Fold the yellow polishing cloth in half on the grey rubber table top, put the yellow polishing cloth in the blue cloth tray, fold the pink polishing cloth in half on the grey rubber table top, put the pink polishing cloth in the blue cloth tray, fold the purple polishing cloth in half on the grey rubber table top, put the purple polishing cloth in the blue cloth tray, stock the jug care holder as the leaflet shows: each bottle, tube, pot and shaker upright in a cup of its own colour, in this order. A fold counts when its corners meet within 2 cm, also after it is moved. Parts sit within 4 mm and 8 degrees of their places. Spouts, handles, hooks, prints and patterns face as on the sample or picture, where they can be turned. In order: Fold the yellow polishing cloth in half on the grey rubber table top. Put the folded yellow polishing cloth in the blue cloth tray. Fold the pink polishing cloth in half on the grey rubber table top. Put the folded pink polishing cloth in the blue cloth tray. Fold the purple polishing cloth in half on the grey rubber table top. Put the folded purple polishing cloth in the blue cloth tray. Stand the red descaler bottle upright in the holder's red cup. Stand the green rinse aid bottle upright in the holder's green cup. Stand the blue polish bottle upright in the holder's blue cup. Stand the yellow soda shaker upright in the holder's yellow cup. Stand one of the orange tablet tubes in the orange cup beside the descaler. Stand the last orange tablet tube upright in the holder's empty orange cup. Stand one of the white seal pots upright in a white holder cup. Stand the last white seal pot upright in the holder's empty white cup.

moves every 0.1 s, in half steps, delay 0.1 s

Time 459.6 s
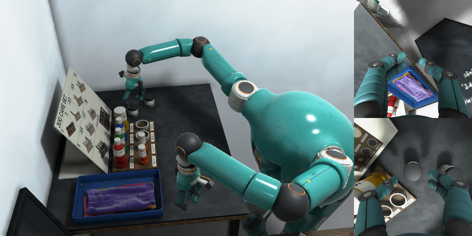C538 R448754613489599508558500582064t500459646i512540646m488540646e525698634 L507735448500600500445500417025t500521645i512480646m488479646e569687407

R500500500
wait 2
R500504500
R499510501
R497516500
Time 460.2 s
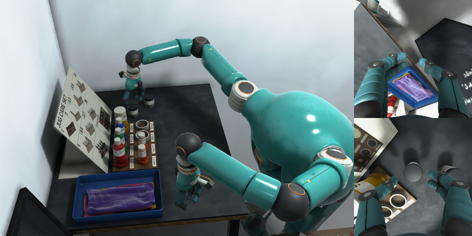C538 R448755613489599508558500582064t500459646i512540646m488540646e525698634 L507735448500600500445500417025t500521645i512480646m488479646e569687407

R496518501
R496520501
R496520501
R497518503
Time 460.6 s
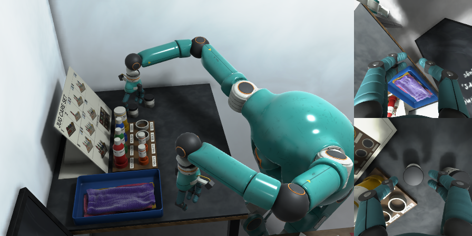C538 R447759613489599508558500582064t500459646i512540646m488540646e525698633 L507735448500600500445500417025t500521645i512480646m488479646e569687407

R497518503
R497516500
R499512501
R499506501
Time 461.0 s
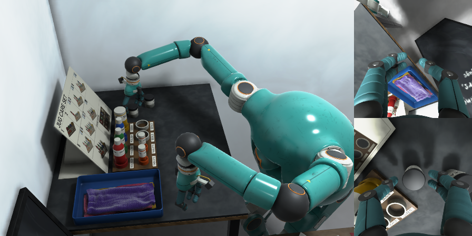C538 R447763614489599508558500582064t500459646i512540646m488540646e524699633 L507735448500600500445500417025t500521645i512480646m488479646e569687407

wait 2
Rt500504500i500496500m500496500
Rt500505500i500495500m500495500
Rt500505500i500495500
Rt500505500i500495500m500495500
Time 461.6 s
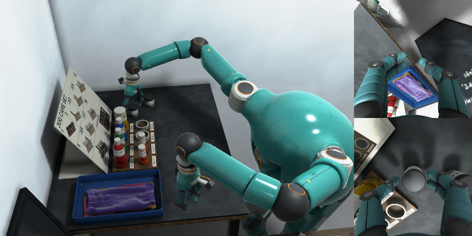C538 R447763614489599508558500582055t500464646i512535647m488536646e524699633 L507735448500600500445500417025t500521645i512480646m488479646e569687407

Rt500505500i500495500m500495500
Rt500505500i500495500m500495500
Rt500505500i500495500m500495500
Rt500505500i500495500m500495500
Rt500506500i500495500m500495500
